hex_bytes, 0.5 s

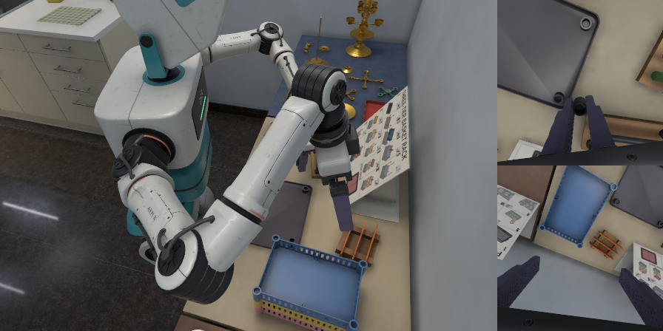R 152 518 398, 26 97 0, 3 -1 100, 128. L 142 873 808, -1 100 0, -21 0 98, 19. Base. Camera 969, -4 73 68, 100 5 0

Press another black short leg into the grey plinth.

8008008008008008000007BA5DD9067EF7FB7DEFEF800800800
